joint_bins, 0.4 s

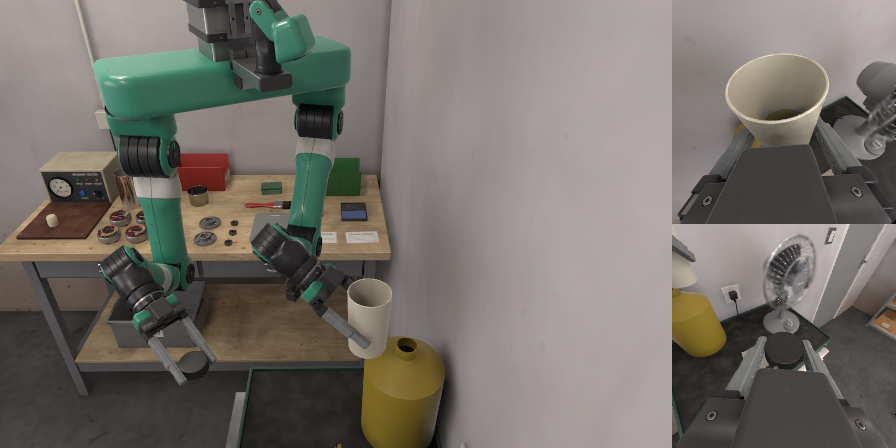R joints 35 -3 143 -136 90 149, 364 -244 327, 84 27 -47, 31 -95 0, 51. L joints -41 33 100 122 103 -133, 460 66 362, 69 50 -53, 59 -81 1, 75. Torso joints 552. Base. Camera 985 -308 1002, -73 41 -54, 49 87 1

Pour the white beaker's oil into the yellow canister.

128 128 128 128 128 128 132 128 128 128 128 128 128 220 128 143 122 113
